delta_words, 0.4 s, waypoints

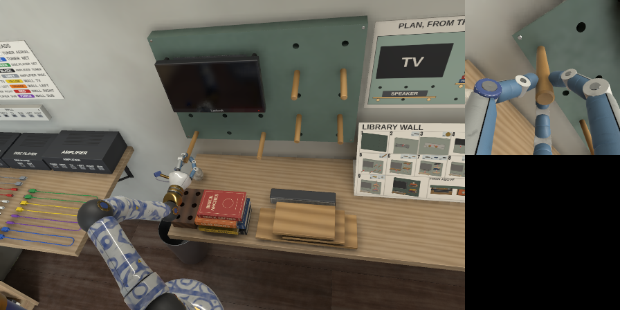R -372 988 926, 20 -4 98, 84 -51 -20, 13, tips 0 -14 145, 15 8 146, -11 7 145. Base. Camera 1186, -13 73 67, 98 18 0

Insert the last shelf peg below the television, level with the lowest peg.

R right 6 away 28 close 13t500517490i477487484m522489486
